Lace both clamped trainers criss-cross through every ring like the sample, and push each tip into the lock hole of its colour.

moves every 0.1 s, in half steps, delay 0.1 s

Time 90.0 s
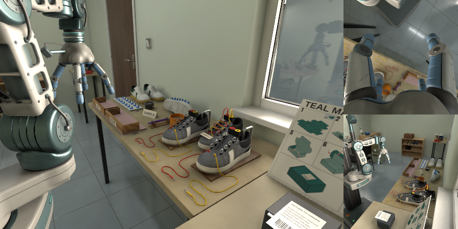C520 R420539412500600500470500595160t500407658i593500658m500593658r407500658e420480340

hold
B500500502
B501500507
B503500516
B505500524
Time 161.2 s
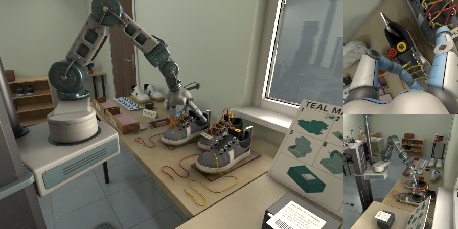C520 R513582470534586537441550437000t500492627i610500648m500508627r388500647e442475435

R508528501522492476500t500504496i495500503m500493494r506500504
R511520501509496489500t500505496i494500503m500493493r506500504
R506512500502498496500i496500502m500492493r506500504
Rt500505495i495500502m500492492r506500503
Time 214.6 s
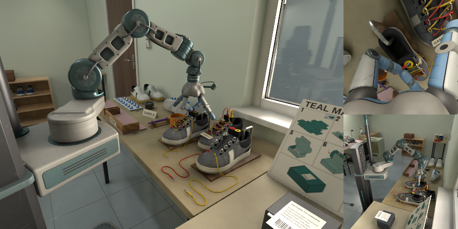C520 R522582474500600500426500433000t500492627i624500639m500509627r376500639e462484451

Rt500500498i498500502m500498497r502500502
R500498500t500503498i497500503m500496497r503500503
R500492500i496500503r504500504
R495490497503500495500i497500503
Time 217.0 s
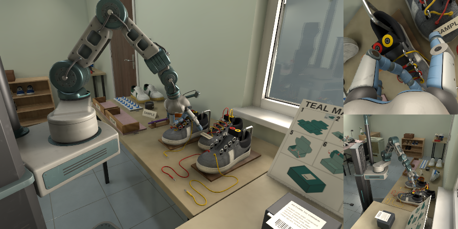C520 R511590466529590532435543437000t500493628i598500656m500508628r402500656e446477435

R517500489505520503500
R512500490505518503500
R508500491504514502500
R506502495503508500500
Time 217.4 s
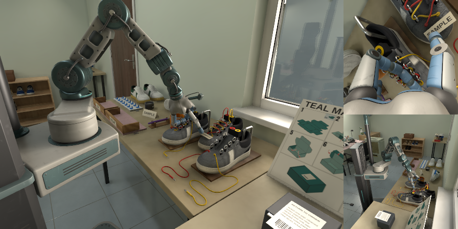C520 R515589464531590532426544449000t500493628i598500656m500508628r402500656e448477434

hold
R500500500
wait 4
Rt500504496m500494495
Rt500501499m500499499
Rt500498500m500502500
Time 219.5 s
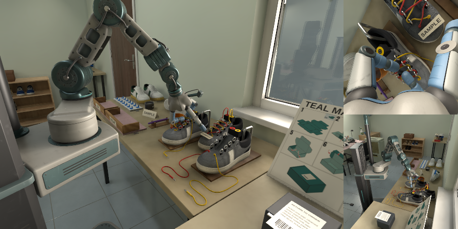C520 R514585461532590531423544453014t500483628i624500638m500516628r377500639e445475433

R520518486490500498500
R516522494493500498500
R511524501
R508520504
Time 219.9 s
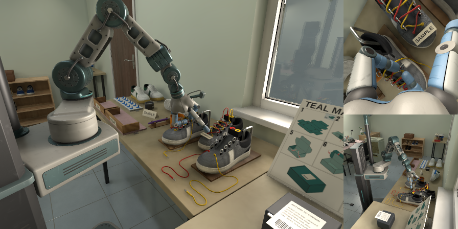C520 R518588458534591524425542449013t500484628i624500638m500516628r376500638e447476435

R507514505
R504510505
hold
Rt500499500
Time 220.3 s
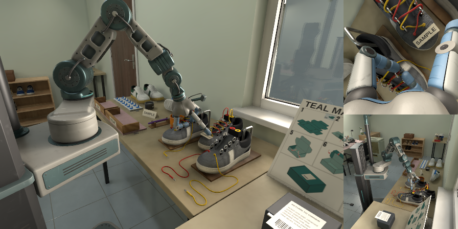C520 R519591459535591523425542449012t500484627i624500638m500516628r376500638e450478435

hold
hold
Rt500499501
Rm500501500
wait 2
Rt500504501m500495500
hold
Rt500505500
Rt500505500m500495500
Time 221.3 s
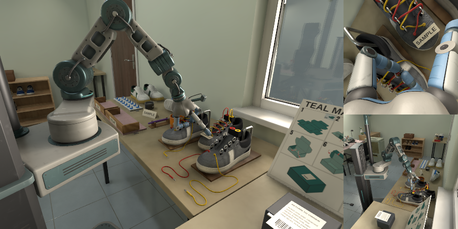C520 R519592459535591523425542449008t500486628i624500638m500513627r376500638e450478435

Rt500505500m500495500
Rt500505500m500495500
Rt500502498m500498498
Rt500505495i498500502m500493493r502500502
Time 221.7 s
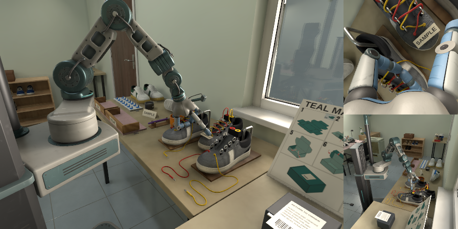C520 R519592459535591523425542449000t500491628i624500638m500509629r376500638e450478435

R500502500t500504497i496500504m500494495r504500504
R503500495t500503498m500496497
R507498486
R513498478i498500502m500496497r502500502
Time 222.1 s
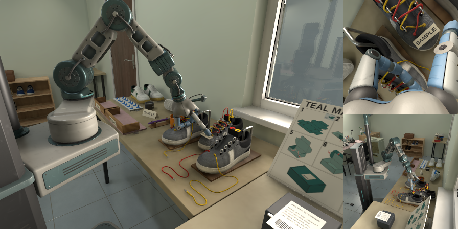C520 R519592458534591524425542449000t500492627i621500641m500508627r379500641e450478435

R516490476i498500502r502500502
R516476476t500503497i496500503m500495496r504500503
R513462476i494500504r506500504e486492486
R508450475500502506500i494500505m500494495r506500505
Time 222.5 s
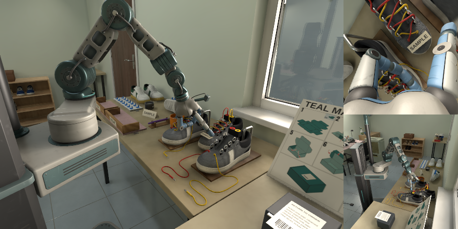C520 R522589454535591523425542449000t500492627i618500644m500508627r382500644e451477433

R502440465497504513500i493500505r507500505
R493438445495506525500i493500505r507500505
R482442426494508534500t500504496m500493493
R477448410494510536500t500505496i496500503r504500503
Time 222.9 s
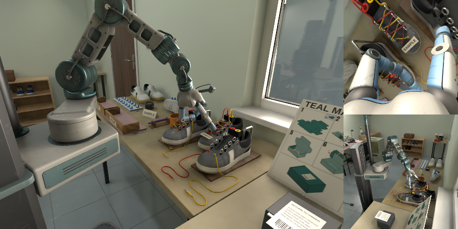C520 R522577446527594521420534450000t500492627i610500649m500508627r390500649e447473430

R473460400491512533500m500492493
R469476388489514525500i500500499m500491492r501500500
R464488379489514515500t500506495i504500497m500491491r496500497
R461494373488516510500i505500497m500490491r495500496e491498474
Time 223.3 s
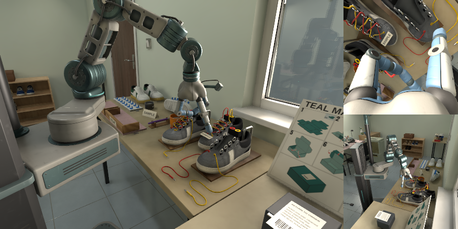C520 R517569428508599515412514455000t500493627i607500652m500508628r393500652e449470425

R463496375486516509500t500506494m500490490e494502474
R463498375488516507500t500507494m500489489e498502473
R465496378490516506500e502500472
R470494392490512506500t500507493m500488488r501500500
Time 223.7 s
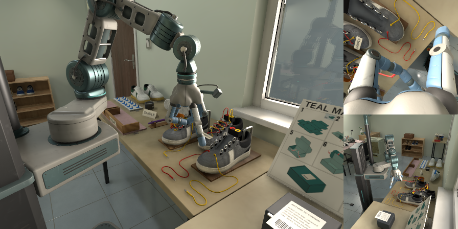C520 R508568397502600505406504466000t500493627i611500649m500508628r389500649e448470420

R477490410493508504500i499500500r501500501
R483486430496504501500t500508493i499500501m500488487r502500501
R489486447t500506494i497500502m500490490r505500503
R493490467t500504497i494500504m500493494
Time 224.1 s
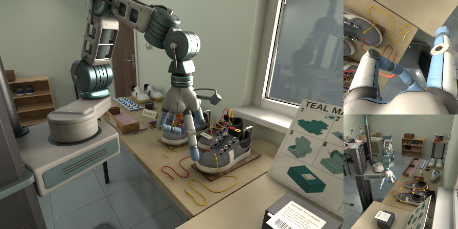C520 R502566377500600501404500472000t500493627i610500649m500508628r390500649e449470414

R496494480498500501500i497500502m500494494r505500503
R498496491r505500503
R500498497
hold
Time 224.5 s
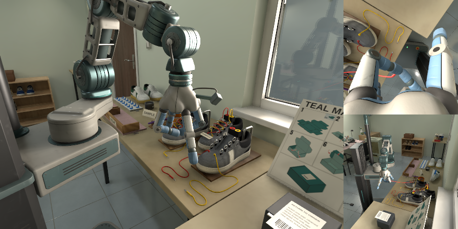C520 R501564372500600500404500472000t500493627i607500652m500508628r395500653e449470413

hold
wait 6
R500500503
R503498516
R506496535500498500500
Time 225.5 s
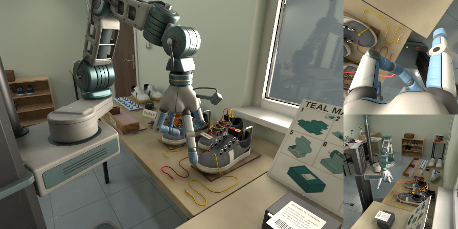C520 R501564372500600500404500472000t500493627i607500652m500508628r398500654e449470413

R512496563500490500500
R515496586500478500500
R514500595500452500500
R514504595500426500500
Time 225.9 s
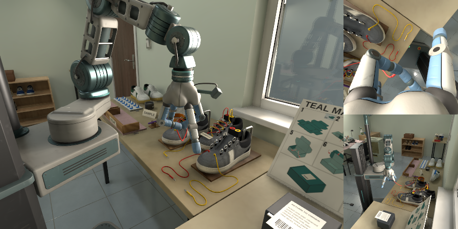C520 R504563385500600500406500465000t500493627i607500652m500508628r398500654e447469418

R515508592500406500500m500493494
R516508591502398499500t500505496m500492493
R513510591503394500500t500506495m500491491
R513510591501394502500t500506494m500490490
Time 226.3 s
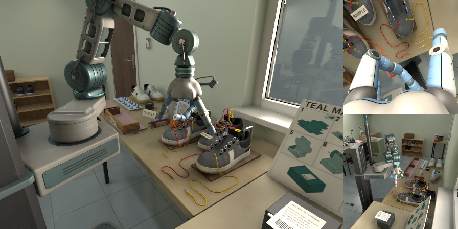C520 R507564405500600500447500416000t500493627i607500652m500508628r398500654e444468424

R515510589500394500500t500507493m500489488
R515508589500394500500t500508492m500487487
R514510588502394499500
R515510589502394499500
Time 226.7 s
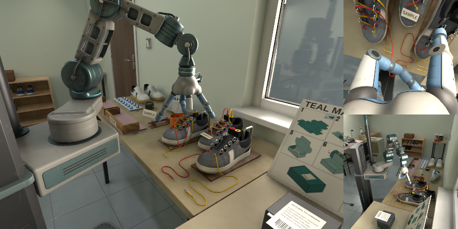C520 R510566424500600499523499403000t500493627i607500652m500508628r398500654e445470430

R515510589500394500500e512520529
R515510589500394500500
R513510591501394502500
R515510589501394502500
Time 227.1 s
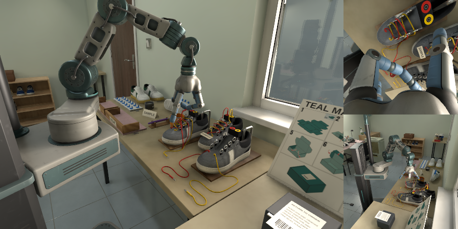C520 R513569443500600499586500448000t500493627i607500652m500508628r398500654e448473437

R515510586502398499500
R515512584502404499500
R519518578502426499500
R523526567500450500500
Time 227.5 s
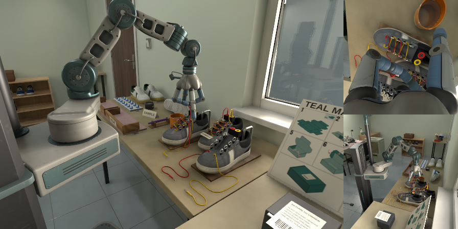C520 R516571462500600500598500521000t500493627i607500652m500508628r398500654e453477444

R522530552500474500500e529534528
R521532537
R514528522t500507493m500488488r501500500
R508524509t500505496m500491492
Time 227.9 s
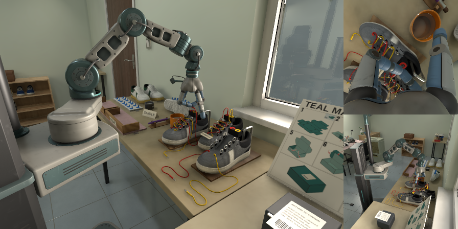C520 R521577474499600499590501544000t500493627i607500652m500508628r398500654e459484451

R503516503t500504497m500494494r502500501
R500510500r503500501
hold
hold
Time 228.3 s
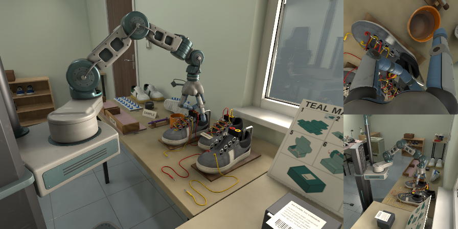C520 R522581476500600500590500544000t500493627i607500652m500508628r400500655e461485452

Rr502500501
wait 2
Rt500503497i505500496m500495495r493500496
Rt500501499i508500494m500498498r485500491
Rt500494500i510500493m500506500r479500487
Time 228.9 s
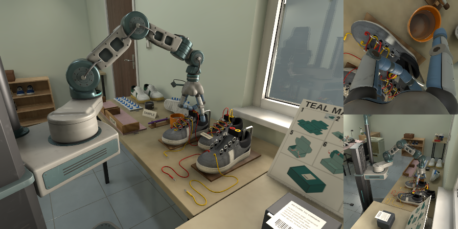C520 R522581476500600500590500544000t500493627i608500651m500508628r402500655e461485452

Rt500491500i512500491m500508499r483500488
Ri510500492r487500491
Rt500496500m500504500r493500494
R502500499r495500496
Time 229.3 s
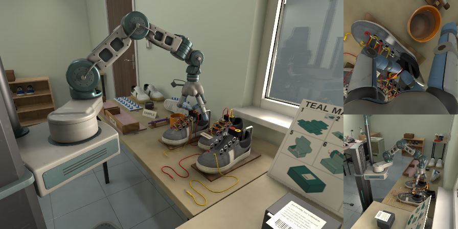C520 R522581476500600500590500544010t500485627i620500642m500514627r381500642e461485452

R505500491i502500498
R509502479
R512502474
R512502477
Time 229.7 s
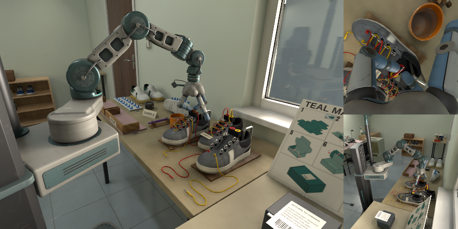C520 R523581474500600500590500544012t500484627i624500639m500516627r376500639e462485451

R507500486
hold
hold
hold
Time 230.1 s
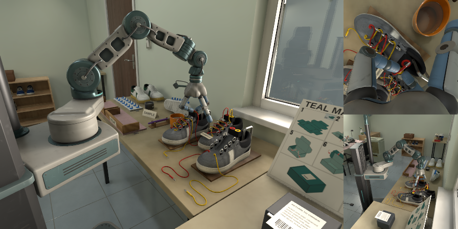C520 R524581470500600500590500544012t500484627i624500638m500516627r376500638e463485449

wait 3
R502500499
R502500496
R502500496
hold
hold
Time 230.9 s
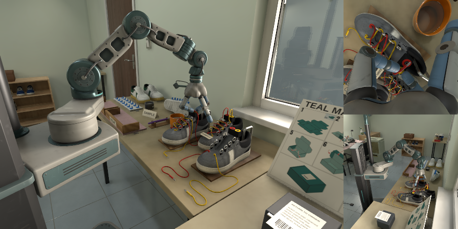C520 R524581470500600500590500544012t500484627i624500638m500516627r376500638e463485449

hold
Rt500505500m500495500
hold
Rt500505500m500495500
Rt500505500m500495500
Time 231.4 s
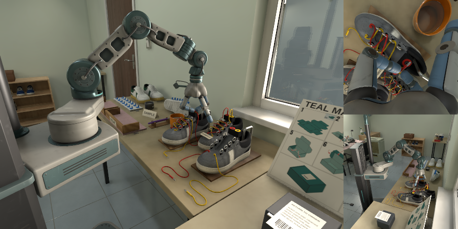C520 R524581470500600500590500544004t500488627i624500638m500512627r376500638e463485449

Rt500505500m500495500
Rt500501500m500499500
R500498500t500501498i499500501m500497497r501500501
R500492500i497500503r503500502
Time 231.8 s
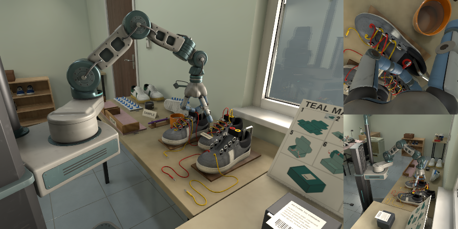C520 R524581470500600500590500544000t500492628i624500638m500509628r376500638e463485449

R496488495504502492500t500502498i496500503m500496497r504500503
R485486489507502481500i496500503r505500504
R473492481513504466500t500503498i496500504m500496497r506500505
R464504473520506452500i493500505
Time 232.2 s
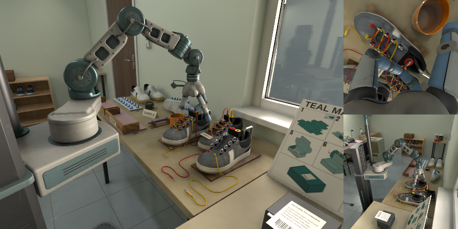C520 R523579468510599503590490542000t500492627i620500642m500508627r381500642e458482447

R463514471523508444500i493500505m500495496r507500505
R469518476524510441500t500504497i494500504r507500505
R483524486522510448500i493500505m500494495r507500505
R497530500521510459500i494500504m500494494r507500504e487520488
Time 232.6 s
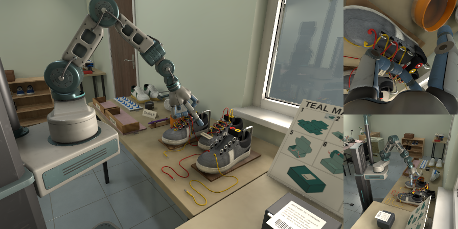C520 R517582464548586517580449532000t500492627i612500647m500508627r388500648e438475439

R505528506515508472500t500504496i493500504m500493494r506500503e503526497
R504520507508506485500t500505496i494500503m500492493r505500503e507518505
R501512504i494500503r505500503e504508505
Rt500505495i495500503m500492492r505500503
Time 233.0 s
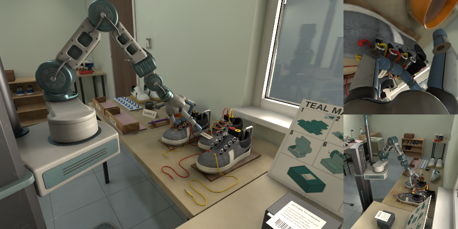C520 R518586465563575522571433522000t500492627i604500652m500508627r395500652e437479438

hold
Rt500506495i496500502m500491492r504500502
hold
hold
hold
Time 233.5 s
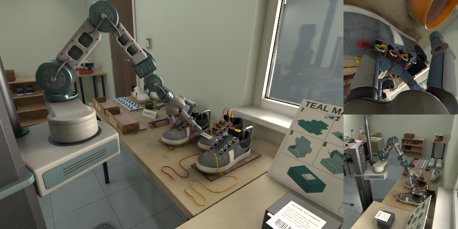C520 R518587465563575522571433522000t500492628i598500655m500508628r401500655e437479438

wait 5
R500500506499496498500
R500498513497490497500
R499498517495486497500
R500498518493480495500i499500501r502500501
